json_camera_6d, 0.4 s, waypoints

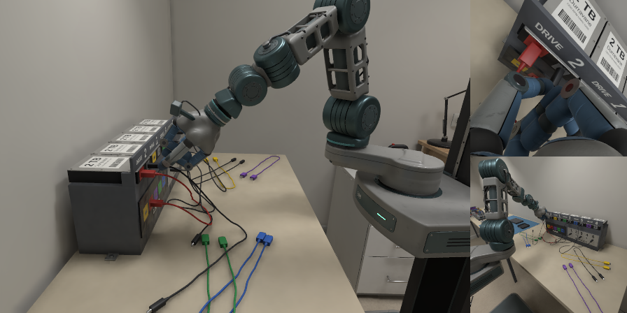R -164 18 681, -73 64 24, 3 -32 95, 0, tips 0 -5 155, -23 0 95, 0 10 155, 16 0 125. Base. Camera 434, 3 -94 -33
{"arm": {"position": [-0.164, 0.018, 0.681], "rotation": [-0.685, -0.696, -0.216, 0.029, -0.322, 0.946], "gripper": 0.000, "thumb": [0.000, -0.005, 0.155], "index": [-0.023, 0.000, 0.095], "middle": [0.000, 0.010, 0.155], "ring": [0.016, 0.000, 0.125]}, "base": [0.000, 0.000, 0.000]}

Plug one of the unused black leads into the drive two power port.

{"arm": {"position": [-0.165, 0.016, 0.680], "rotation": [-0.679, -0.701, -0.217, 0.028, -0.320, 0.947], "gripper": 0.000, "thumb": [0.000, 0.009, 0.146], "index": [-0.023, 0.000, 0.096], "middle": [0.000, -0.007, 0.145], "ring": [0.018, 0.000, 0.122]}, "base": [0.000, 0.000, 0.000]}
